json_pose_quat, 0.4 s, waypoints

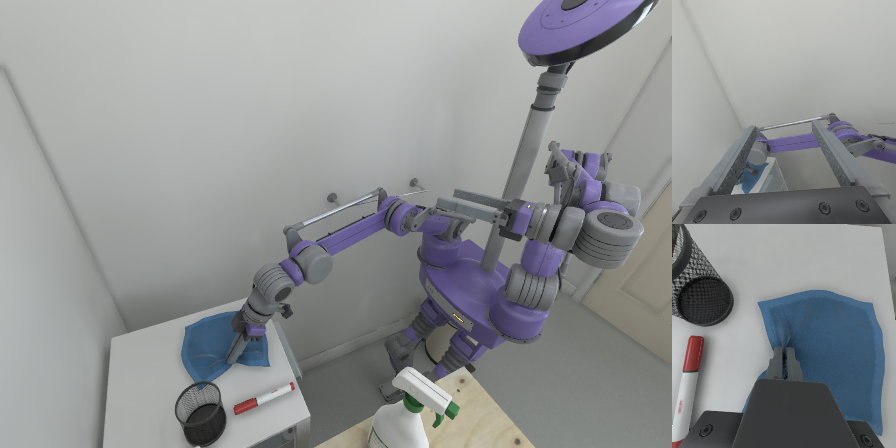R 765 -15 18, 47 -2 -88, -4 -100 0, 4. L 325 118 450, 40 -91 -11, -91 -38 -16, 80. Camera 789 479 733, -41 -72 -56, -89 45 7
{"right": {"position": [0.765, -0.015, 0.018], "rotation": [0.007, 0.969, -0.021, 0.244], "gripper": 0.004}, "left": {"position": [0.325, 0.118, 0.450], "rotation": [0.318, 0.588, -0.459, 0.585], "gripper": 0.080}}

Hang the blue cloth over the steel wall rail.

{"right": {"position": [0.760, -0.019, 0.029], "rotation": [0.008, 0.970, -0.020, 0.243], "gripper": 0.000}, "left": {"position": [0.326, 0.118, 0.450]}}
